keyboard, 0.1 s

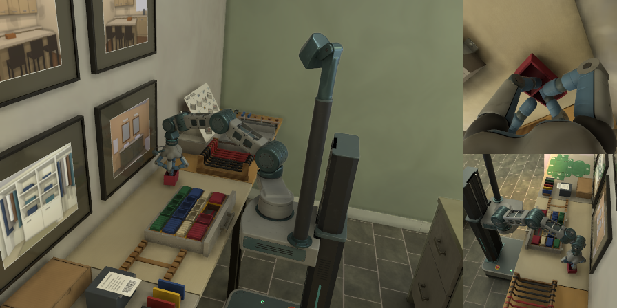R -241 913 1748, 0 100 0, 6 0 100, 0, tips 0 -8 156, 21 0 125, 0 11 158, -21 0 124. Base. Camera 1749, 3 41 91, 100 -7 0

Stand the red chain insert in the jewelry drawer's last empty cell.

> d5 r16 s7 x1
